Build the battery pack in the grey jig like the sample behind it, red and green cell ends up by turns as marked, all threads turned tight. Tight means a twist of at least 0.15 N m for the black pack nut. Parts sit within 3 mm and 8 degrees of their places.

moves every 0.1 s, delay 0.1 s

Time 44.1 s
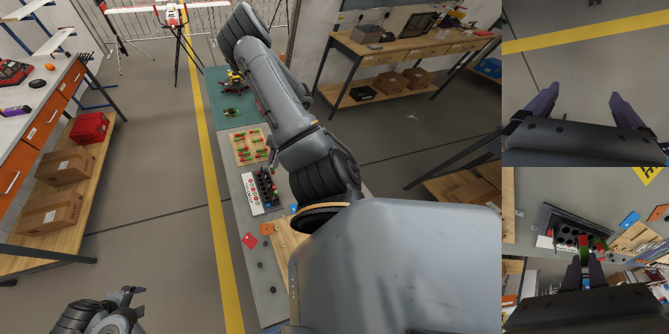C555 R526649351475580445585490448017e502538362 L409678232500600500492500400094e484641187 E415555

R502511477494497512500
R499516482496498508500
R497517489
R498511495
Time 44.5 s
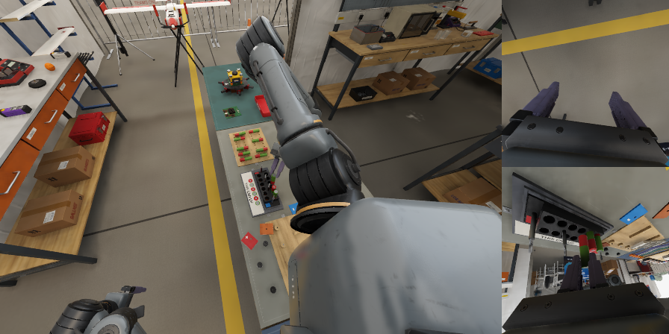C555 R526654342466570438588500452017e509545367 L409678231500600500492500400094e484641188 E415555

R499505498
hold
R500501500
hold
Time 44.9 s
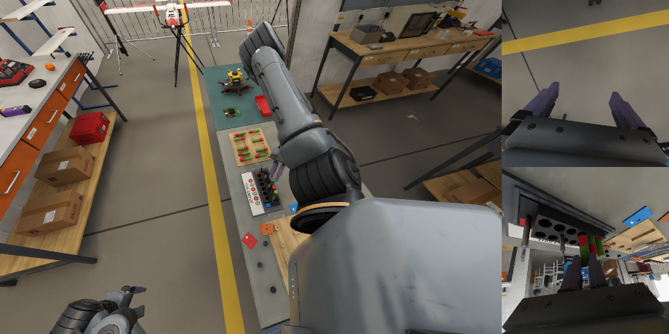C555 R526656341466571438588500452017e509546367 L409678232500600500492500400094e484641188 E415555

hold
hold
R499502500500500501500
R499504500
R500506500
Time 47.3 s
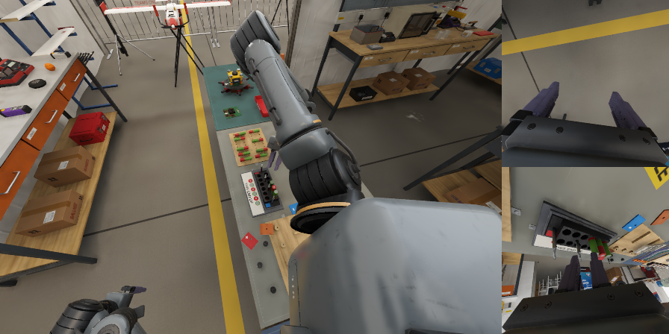C555 R525651357477582447584489447022e501537360 L409678232500600500492500400094e484641187 E415555

R489496531508505484500
R489498532508505484500
R489500532508505485500
R490501532509505485500
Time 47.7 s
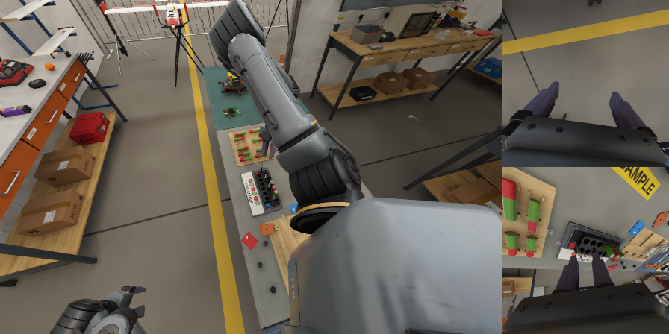C555 R520650371494591458576477439027e492534353 L409678232500600500492500400094e484641187 E415555

R490502532510506485500
R489502532510506486500
R489503532510505486500
R489504532511505486500
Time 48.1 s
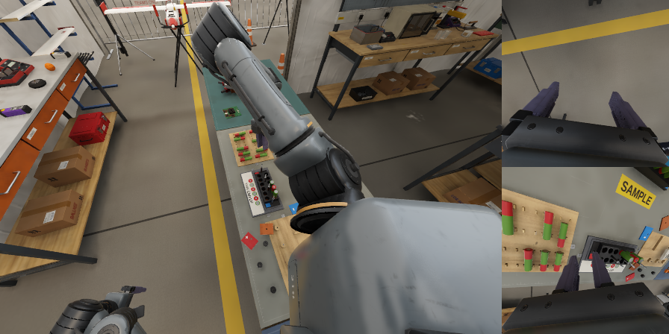C555 R515651385512595471564471429027e485536348 L409678232500600500492500400094e484641187 E415555

R489504532512506486500
R490505532512506487500
R490506533512505487500
R489507533512505487500
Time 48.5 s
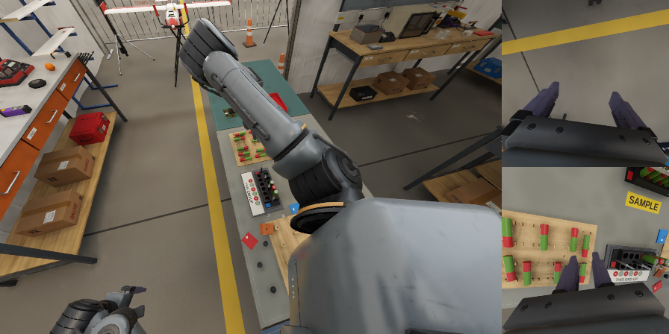C555 R510653400530594486551472419027e479542346 L409678232500600500492500400094e484641187 E415555

R489508532512505488500
R489509532513505488500
R490510532513505488500
R489512532513505488500
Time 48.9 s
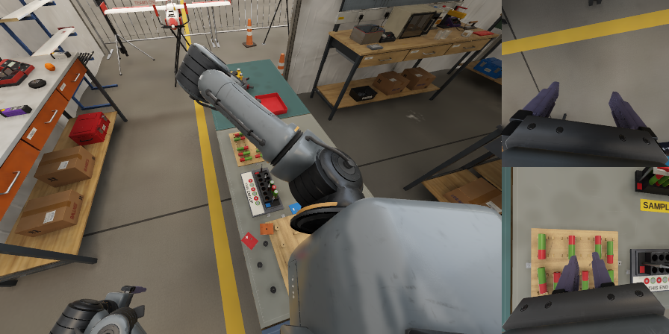C555 R505656414547588500539479410027e475553346 L409678232500600500492500400094e484641187 E415555

R489514532514505489500
R489516531514504489500
R490515530514504490500
R492512524511503492500
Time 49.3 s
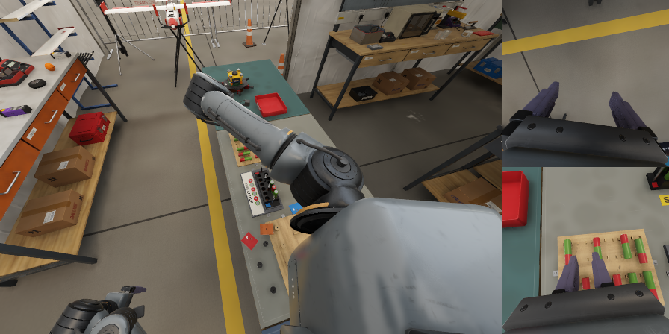C555 R500663428562577513530492405027e475570349 L409678232500600500492500400094e484641187 E415555

R495509516507502495500
R497505509504501497500
R499502504
R499501501
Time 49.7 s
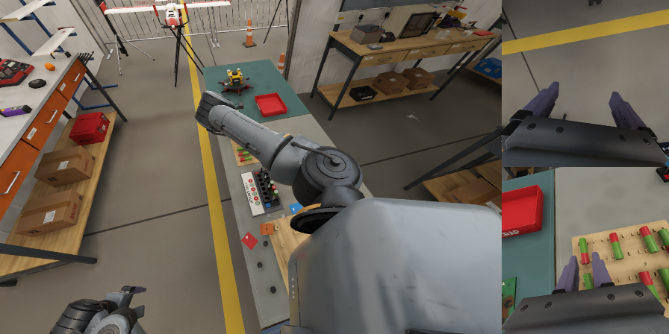C555 R498666434568571518526500404027e477578351 L409678232500600500492500400094e484641188 E415555

R500500501
hold
hold
hold
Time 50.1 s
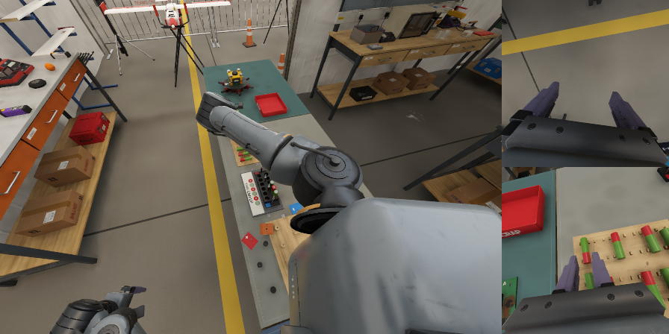C555 R498666435568571518527500404027e477578351 L409678232500600500492500400094e484641188 E415555

R504511501
R507520503501499500500
R510521503
R508516502
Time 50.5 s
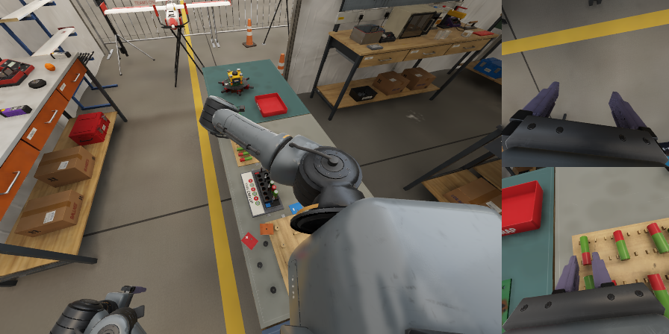C555 R501672435568571520527500404027e479583352 L409678231500600500492500400094e484641187 E415555

R504509501500500500500
hold
hold
R500501500500500500473
hold
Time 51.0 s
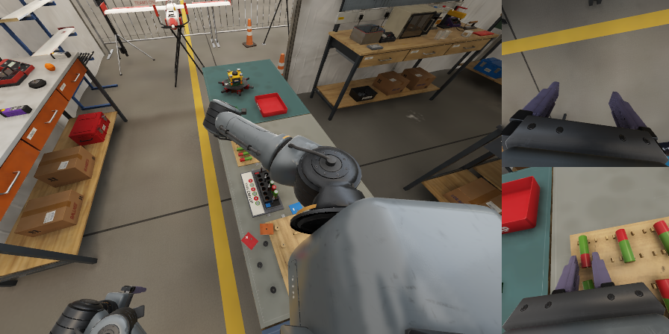C555 R502675436568570519527500404027e480585353 L409678232500600500492500400094e484641187 E415555

hold
R500500500
hold
hold
hold
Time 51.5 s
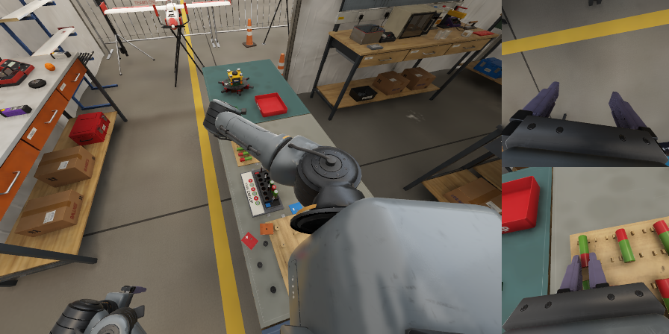C555 R502675436568571520527500404017e480585353 L409678232500600500492500400094e484641188 E415555

hold
R500488500
R501476497499500501500
R503473487495499506500
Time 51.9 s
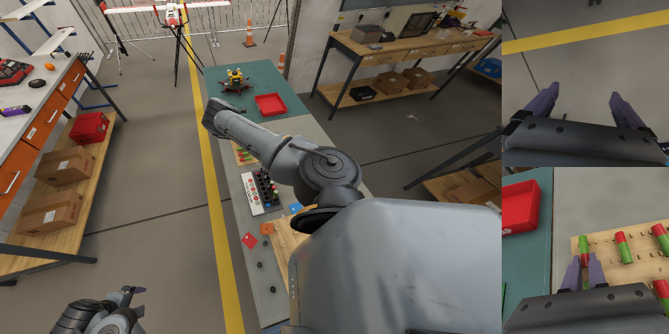C555 R502670435567571519527500404017e478580352 L409678232500600500492500400094e484641188 E415555

R507477476491497510500
R510486469489497512500
R511493467488497513500
R510496467488497513500
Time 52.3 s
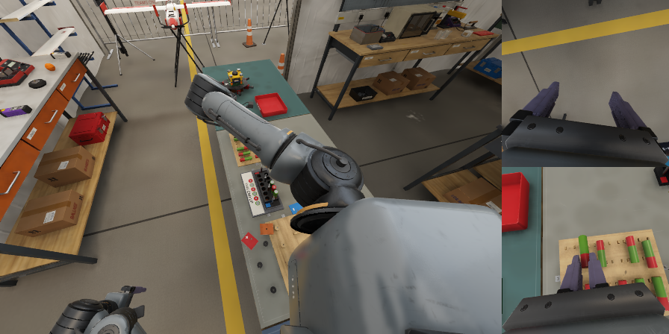C555 R506663423553584510533491406017e475560348 L409678231500600500492500400094e484641187 E415555

R509496467489497513500
R509495467489497514500
R510495467489497514500
R510495467489496514500
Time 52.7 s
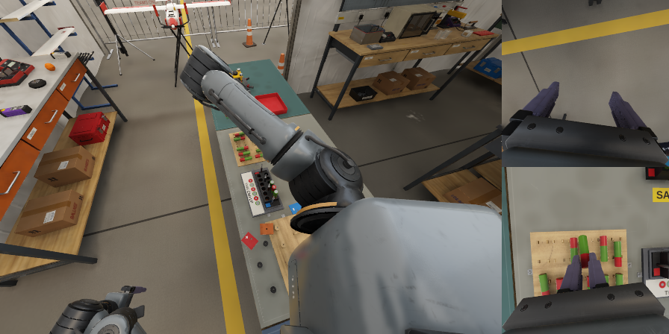C555 R509661410536593499539484409017e477550348 L409678232500600500492500400094e484641188 E415555

R510495467489496514500
R509495467490496515500
R509494468490496515500
R510494468490496515500
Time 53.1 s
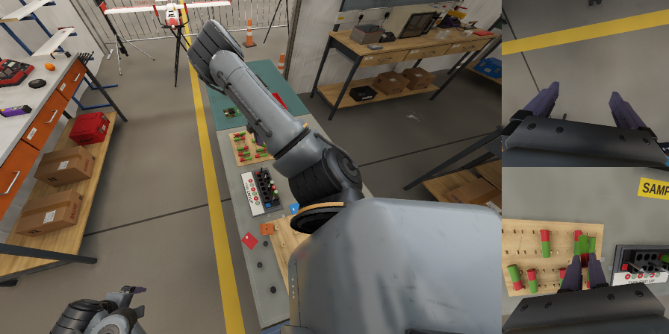C555 R514658394512598484550480416017e486539351 L409678232500600500492500400094e484641188 E415555

R509494467491496515500
R509493467491496515500
R509493467491496515500
R510493467492497516500
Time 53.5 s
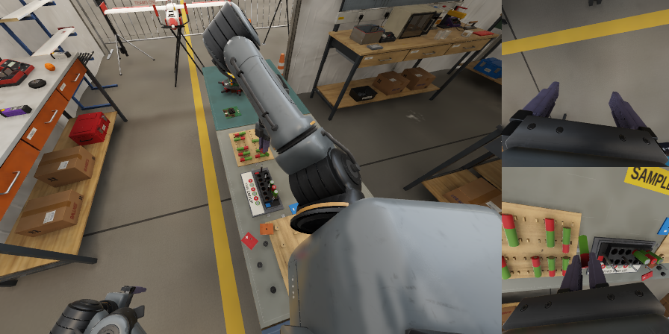C555 R518656379491595471560482422017e495535355 L409678232500600500492500400094e484641188 E415555

R510493468492497516500
R510492468492496516500
R510492468492496516500
R509492467493497516500
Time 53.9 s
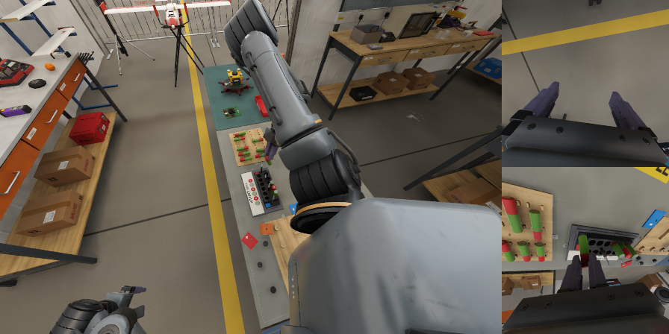C555 R523652365470586459568489427017e505535361 L409678232500600500492500400094e484641188 E415555

R509493467493497517500e529508515
R507498468493497516500e536506515
R505505469494497514500e536507513
R500511478497498508500e524509509
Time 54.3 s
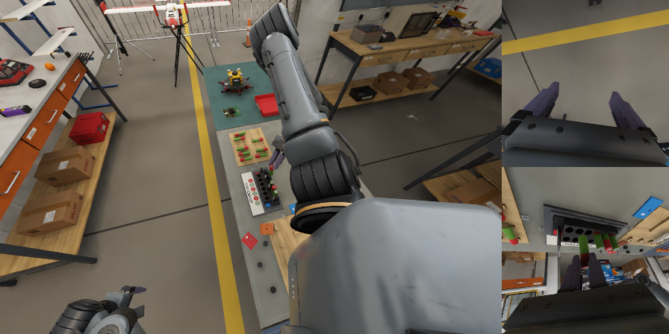C555 R526651352455574451572498430017e515538366 L409678232501600500492500400094e484641188 E415555

R496515488
R495511495499500500500
R498506498
R500502500500500500500
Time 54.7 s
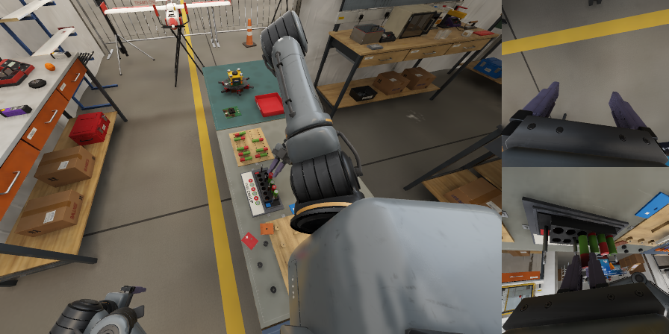C555 R525656347452571449573500431017e522542370 L409677232500600500492500400094e484641188 E415555

R500501500
hold
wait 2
R500502500501500500500
R500504500
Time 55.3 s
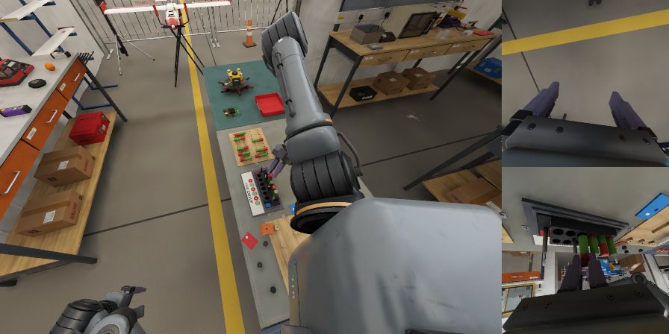C555 R525656347452571449573500431017e522542370 L409677232500600500492500400094e484641187 E415555

R500505500
R500506500
R500508500
R500510500
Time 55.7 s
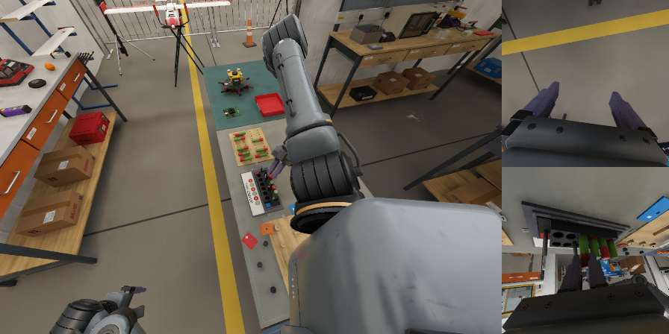C555 R524659347452571449573500431017e523544371 L409677232500600500492500400094e484641188 E415555

R500507500
hold
hold
R499500500501500500510
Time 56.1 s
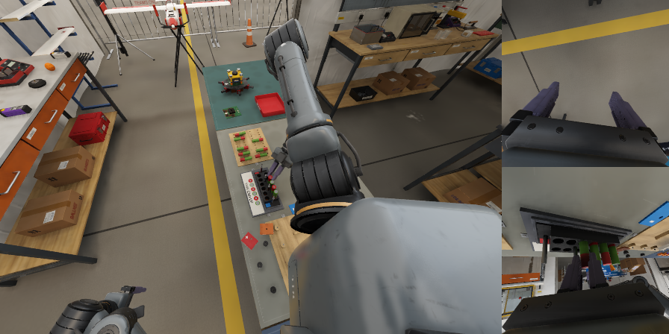C555 R524661347452571449573500431017e524545371 L409677232500600500492500400094e484641187 E415555

R500500500500500500505
R500499500500500500500
hold
R500500500
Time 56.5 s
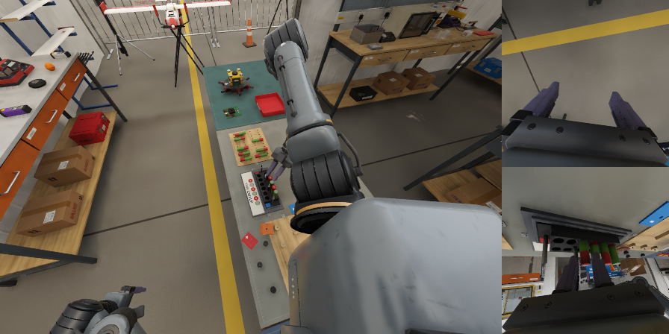C555 R524661347452572450573501431022e524545371 L409677232500600500492500400094e484641187 E415555

hold
R501498501
R505489506500500499500
R508481513501500498500
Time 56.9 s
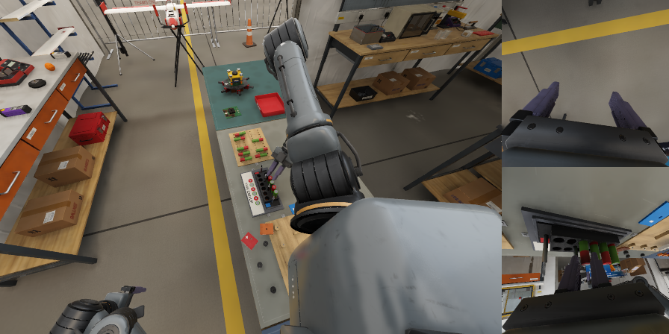C555 R525659348452572450573500431022e523543370 L409677231500600500492500400094e484641188 E415555

R504481522503502492500
R498487527505503486505
R492494527506503484500
R490499526506503483500
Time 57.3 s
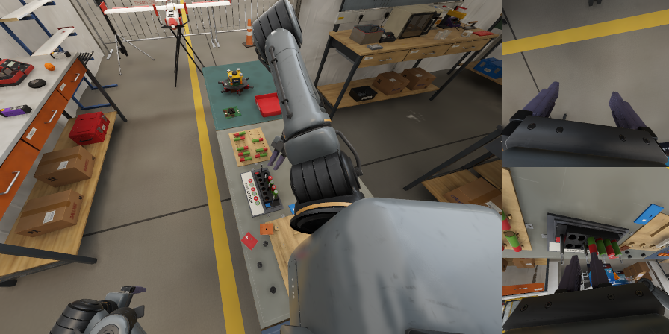C555 R525653359464583457569493428022e514534364 L409677232500600500492500400094e484641187 E415555

R490501526507504483500
R491503525507504483500
R491504525508504483500
R490504526508504484500
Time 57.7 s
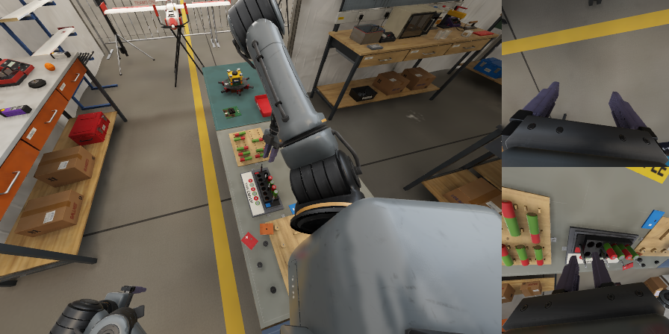C555 R521654370485593468562483423027e502529356 L409677232500600500492500400094e484641187 E415555

R490504526508504484500
R491504526509504484500
R490504525509504484500
R490505525509504484500
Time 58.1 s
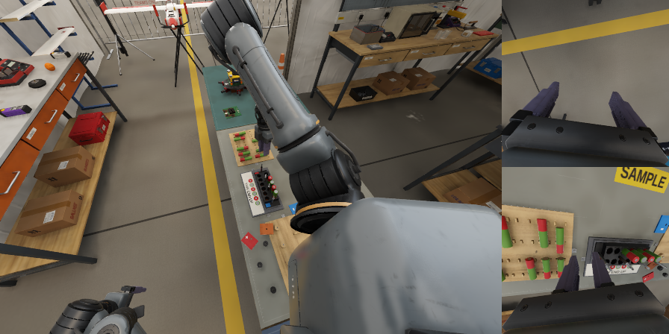C555 R516656381507598480552480417027e490530349 L409677232500600500492500400094e484641187 E415555

R491505525509504484500
R491505526510504485500
R490505526510504485500
R490506525510504485500
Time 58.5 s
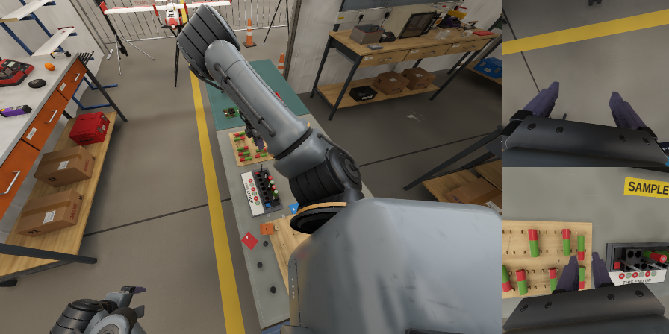C555 R512658393529595493542481411027e480536344 L409677232500600500492500400094e484641187 E415555

R490506525511504485500
R491507526512503485500
R491508526512503486500
R490508525511504486500
